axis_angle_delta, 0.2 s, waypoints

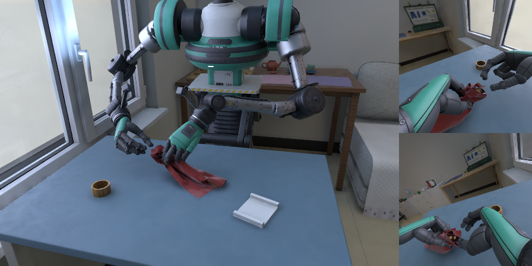R 446 -151 93, 10 88 -46, 99 -11 0, 23, tips 15 28 124, 24 66 125, 7 66 125, -10 40 66, -21 39 59. L 445 -77 60, -9 -48 -87, -99 17 1, 1, tips 14 -37 126, 24 -54 127, 7 -53 126, -10 -42 57, -22 -42 51. Base. Camera 1180 264 478, -88 -29 -39, -30 95 -3

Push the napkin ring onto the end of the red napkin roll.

right position: 0.2 0.9 -0.3; rotation: 0.62 -0.32 0.72 0.1; gripper: 2.8; thumb: 0.0 -0.3 0.0; index: 0.0 0.2 0.0; middle: 0.0 0.2 0.0; ring: 0.0 0.1 0.0; little: 0.0 0.0 0.0
left position: 0.0 0.0 0.0; gripper: 0.0; thumb: 0.2 -1.9 -0.6; index: -0.2 0.8 -0.3; middle: -0.1 0.8 -0.4; ring: -0.1 -0.1 0.0; little: 0.0 0.0 0.0
base: 0.0 0.0 0.0
